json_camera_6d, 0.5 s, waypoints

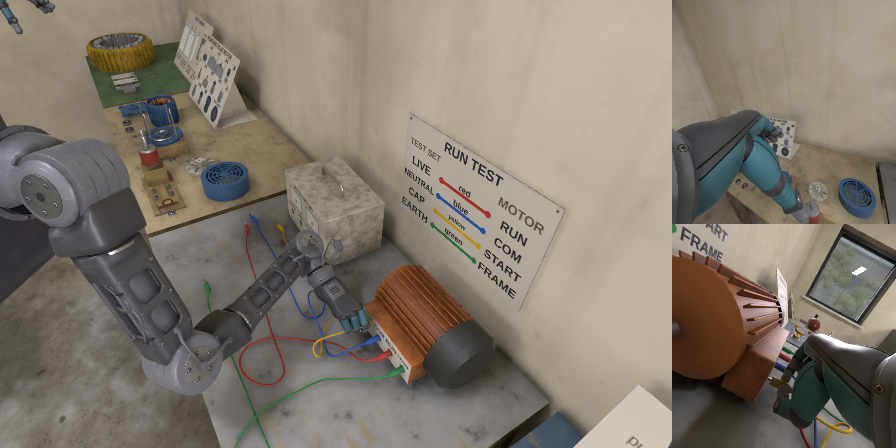R 52 242 946, 32 85 43, 48 24 -84, 1, tips 18 33 108, 19 54 110, 7 45 63, -10 43 56. L -751 -515 1033, 51 61 61, -24 78 -58, 96, tips 15 12 123, 21 -106 124, 4 -106 125, -13 -107 122. Base. Camera 840, 0 -76 -65
{"right": {"position": [0.052, 0.242, 0.946], "rotation": [0.816, -0.475, 0.331, 0.482, 0.242, -0.842], "gripper": 0.001, "thumb": [0.018, 0.033, 0.108], "index": [0.019, 0.054, 0.110], "middle": [0.007, 0.045, 0.063], "ring": [-0.010, 0.043, 0.056]}, "left": {"position": [-0.751, -0.515, 1.033], "rotation": [0.828, -0.146, -0.542, -0.241, 0.779, -0.579], "gripper": 0.096, "thumb": [0.015, 0.012, 0.123], "index": [0.021, -0.106, 0.124], "middle": [0.004, -0.106, 0.125], "ring": [-0.013, -0.107, 0.122]}, "base": [0.000, 0.000, 0.000]}

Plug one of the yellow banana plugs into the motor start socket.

{"right": {"position": [0.052, 0.241, 0.947], "rotation": [0.820, -0.469, 0.329, 0.477, 0.240, -0.845], "gripper": 0.015, "thumb": [0.018, 0.024, 0.107], "index": [0.017, 0.069, 0.108], "middle": [0.007, 0.044, 0.068], "ring": [-0.010, 0.041, 0.060]}, "left": {"position": [-0.751, -0.515, 1.033], "rotation": [0.827, -0.146, -0.542, -0.241, 0.779, -0.578], "gripper": 0.096, "thumb": [0.015, 0.012, 0.123], "index": [0.021, -0.106, 0.124], "middle": [0.004, -0.106, 0.125], "ring": [-0.013, -0.107, 0.122]}, "base": [0.000, 0.000, 0.000]}
